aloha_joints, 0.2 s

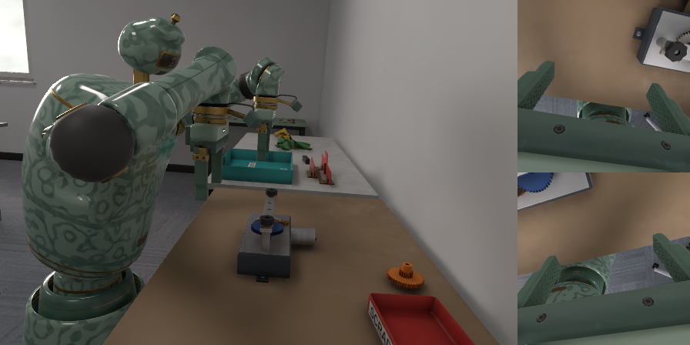R joints 126 58 -73 131 -113 135 -152, 403 -229 188, 0 0 -100, 0 -100 0, 110. L joints 138 33 -92 111 155 -115 116, 473 113 198, 0 0 -100, 0 -100 0, 110. Torso joints 130. Base. Camera 565 -904 383, -10 97 -23, 99 11 5
[2.417, 0.579, -1.614, 1.937, 2.701, -2.003, 2.028, 1.00, 2.193, 1.011, -1.274, 2.294, -1.978, 2.356, -2.648, 1.00, 0.130, 0.000, 0.000, 0.000]

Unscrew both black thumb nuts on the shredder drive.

[2.417, 0.581, -1.614, 1.939, 2.701, -2.003, 2.028, 1.00, 2.194, 1.009, -1.274, 2.294, -1.978, 2.356, -2.645, 1.00, 0.130, 0.018, -0.020, 0.034]
